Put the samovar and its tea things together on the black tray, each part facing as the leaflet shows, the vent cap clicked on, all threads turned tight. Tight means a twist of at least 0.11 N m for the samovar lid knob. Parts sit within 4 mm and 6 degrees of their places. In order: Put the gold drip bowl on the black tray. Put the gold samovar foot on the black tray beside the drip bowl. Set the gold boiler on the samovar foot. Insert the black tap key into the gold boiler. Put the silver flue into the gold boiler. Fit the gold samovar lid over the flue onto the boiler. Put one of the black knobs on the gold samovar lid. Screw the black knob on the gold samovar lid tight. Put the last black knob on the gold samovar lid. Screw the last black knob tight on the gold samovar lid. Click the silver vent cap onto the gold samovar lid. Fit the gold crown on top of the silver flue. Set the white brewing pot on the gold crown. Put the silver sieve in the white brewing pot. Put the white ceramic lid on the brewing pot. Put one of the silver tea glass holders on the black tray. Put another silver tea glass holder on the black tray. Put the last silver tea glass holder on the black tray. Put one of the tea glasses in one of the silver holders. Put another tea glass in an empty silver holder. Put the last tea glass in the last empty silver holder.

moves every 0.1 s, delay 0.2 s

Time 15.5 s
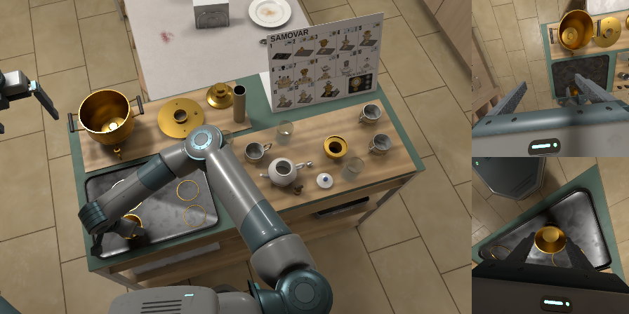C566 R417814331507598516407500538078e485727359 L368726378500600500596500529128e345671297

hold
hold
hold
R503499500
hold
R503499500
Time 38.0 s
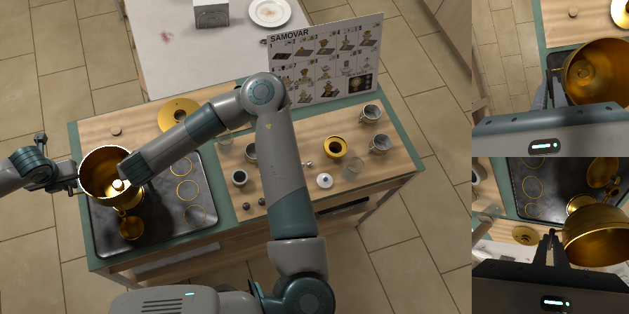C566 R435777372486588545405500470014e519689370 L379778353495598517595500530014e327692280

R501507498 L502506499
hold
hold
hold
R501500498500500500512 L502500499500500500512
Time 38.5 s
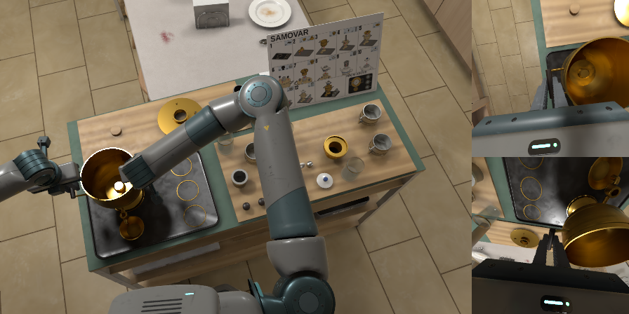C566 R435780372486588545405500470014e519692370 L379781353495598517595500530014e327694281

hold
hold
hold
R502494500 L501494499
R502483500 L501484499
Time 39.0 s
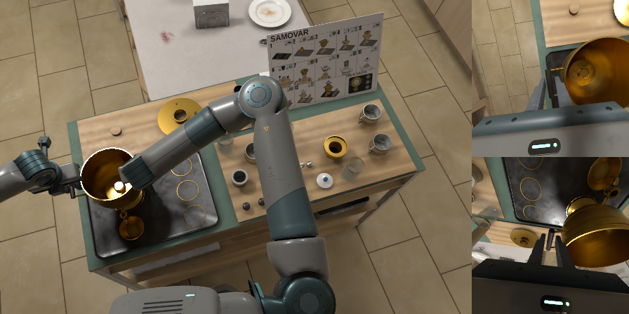C566 R435781371486588545405500470026e519692370 L380782353495598517595500530026e327694281

R502469499 L501471499e501485497
R502458499e507471495 L502461498e501479496
R515461497498500500500 L492460497
R536474496495500499500 L474470495498500500500
R556492495493500498500 L455484493
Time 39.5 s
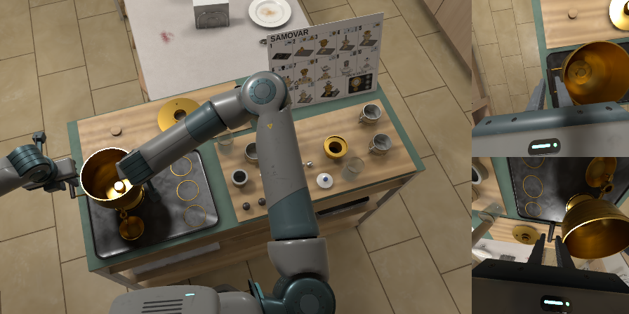C566 R436770371486588545405500470026e521684369 L379771353495598517595500530026e327688279

R569506495492500497500 L442498491497500499500
R573514495492500497500 L437507490
R574518494492501497500e570511497 L434513489498500499500e485513467
R573520494492501497525e571512494 L440514490498500500500
R573521494492501497500e572513490 L450512491
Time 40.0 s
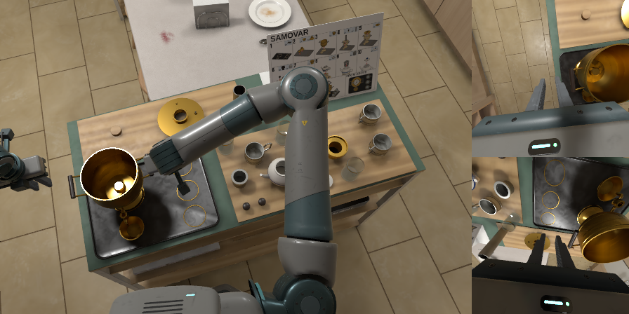C566 R461771370489593536405500470026e546684370 L358770350496599514595499530026e321691265

R574522494492500497500e571515485 L466508494
R574522495492501497500e572516481
R574522494492501497500e570517477 L493500498
R573522494492501498500e569517472
R573522494492500497500
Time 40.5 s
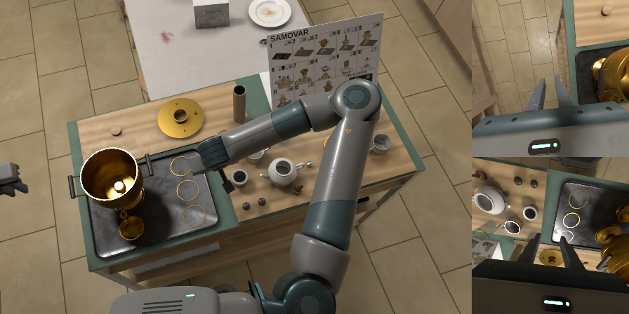C566 R490780368492596525404500470051e576690364 L344774348496599513595500530026e318694259

R573522494492500497500 L501499499
R572521494493500497500
R572522494493501497500
R572522494493501498500
R572524494492501497500e550514454
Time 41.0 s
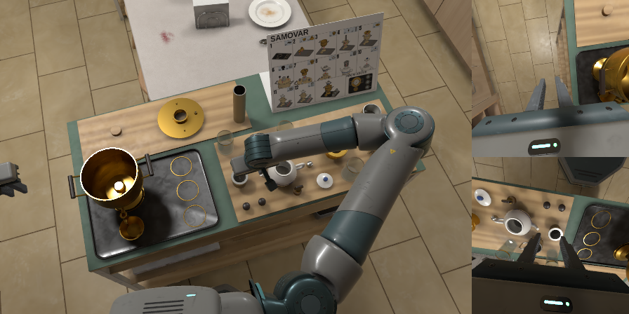C566 R519789366495599515404500470051e603697349 L343774348496599513595500530026e318693259

R571525494492501497500
R569527494492500497500
R561527494493500497500
R548527495494500498500
R531522496496500498500e511513486
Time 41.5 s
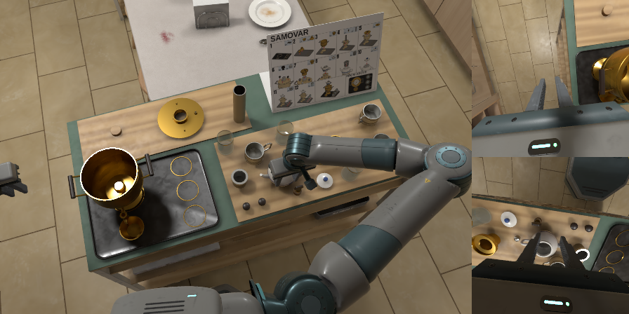C566 R547799364498600504404500471051e622704330 L344773348496599513595500530026e318693259

R516514498e505510495
R507506499499500499500
hold
hold
hold
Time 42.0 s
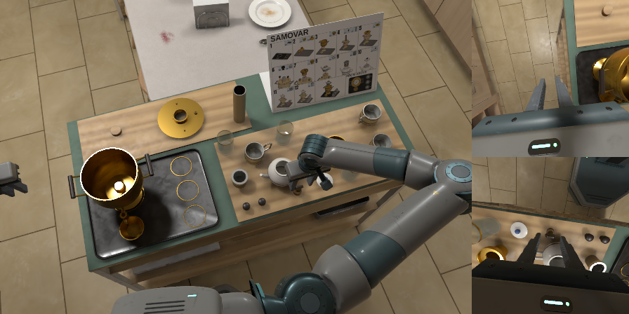C566 R555805364500600500404500471051e625708325 L344773348496599513595500530026e318693259

hold
hold
R499499499 L499500499
R498499499
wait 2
L500499500
hold
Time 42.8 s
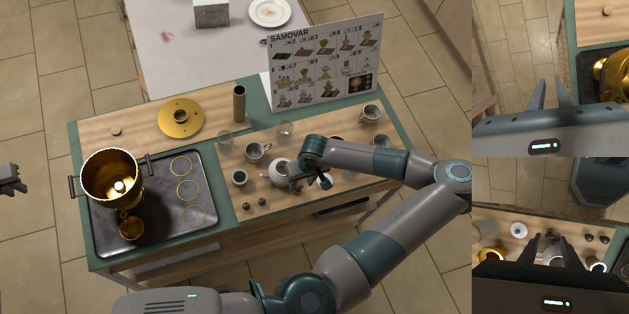C566 R554805364500600500404500471051e625708326 L343774348496599513595500530026e318694259

hold
R500509500 L500499499
R500519501
R501527501
R501528501
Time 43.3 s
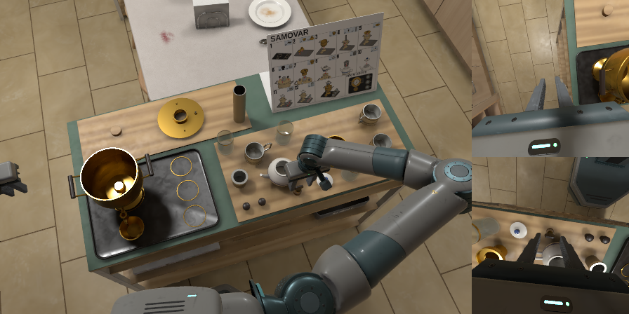C566 R554807364500600500404500471051e625708326 L343774348496599513595500530026e319694259

R500520500
R500511499
hold
R500500499500500500460
R500499499500500500460
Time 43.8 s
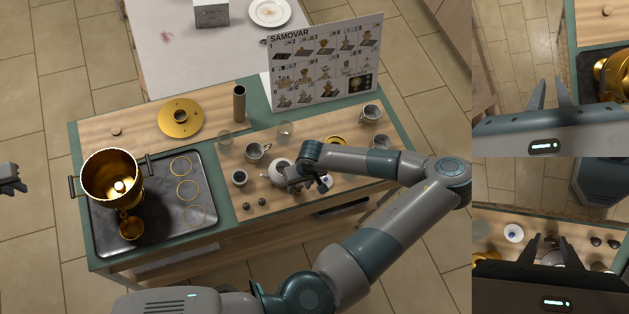C566 R554815364500600500404500471051e622710329 L343774348496599513595500530026e319694259

R500499500500500500460
R500499500500500500490
R500498500500500500490
R500490499500500500490
R500479499
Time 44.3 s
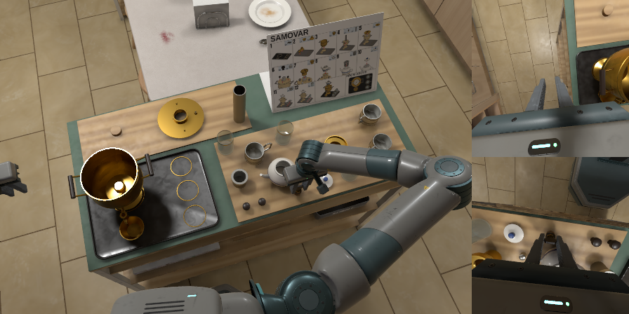C566 R554815364500600500404500471031e622710329 L343774348496599513595500530026e319694259

R500464499
R499452498
R495441496e505483491
R490434494
R480433490
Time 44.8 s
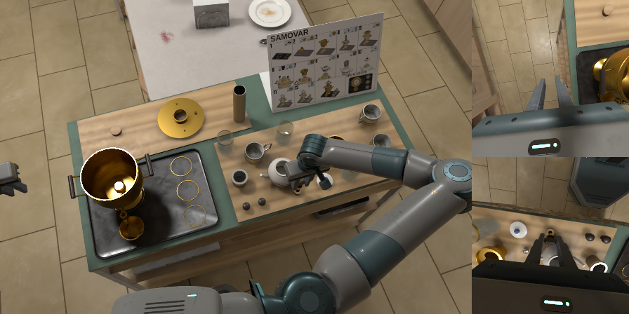C566 R554804364500600500404500471031e624708326 L343774348496599513595500530026e319694259

R470437485
R459447479
R449457475e472474535
R442470471e461474544
R437481468e452474550
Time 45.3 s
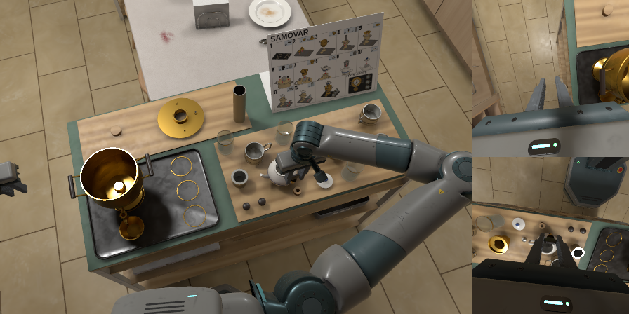C566 R544780359500600500404500471031e623701327 L343774348496599513595500530026e319694259

R435491467e443479553
R433498467e436481554
R432503469e429484553
R431504471
R430505473
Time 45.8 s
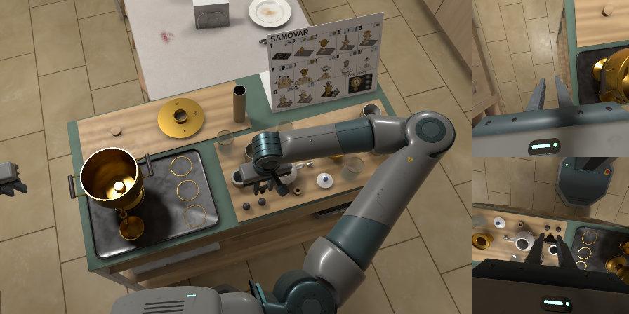C566 R516774346501600500404501471031e598690351 L343774348496599513595500530026e319694259

R429505476
R428505479e412498535
R428505482e411497527
R427505485
R427505488
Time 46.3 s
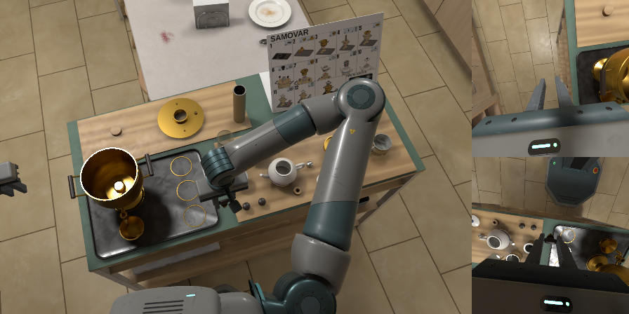C566 R490776338501600500404501471031e571687365 L343774348496599513595500530026e318694259

R427505491
R427505494e424505504
R427505497
R427504499501499501500
R427504501
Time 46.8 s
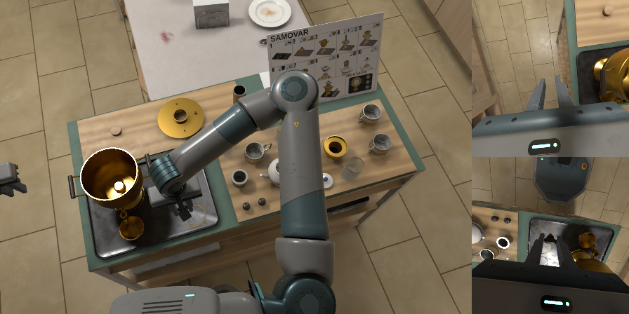C566 R458778334501600499404501471031e530688371 L343774348496599513595500530026e318694259

R427504502
R427504503
R430504503e439511484
R439503502
R452503502
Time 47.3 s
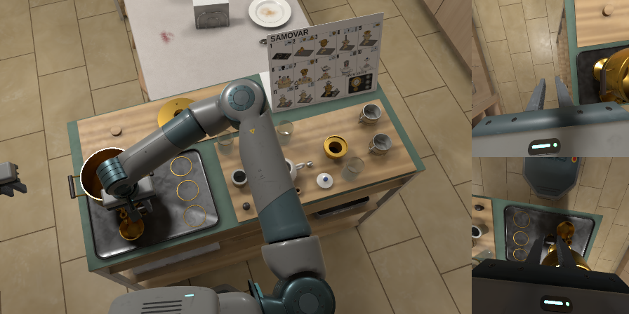C566 R428780335502600500405501470031e503692367 L343774348496599513595500530026e318693259

R471502501
hold
R497499501
hold
hold
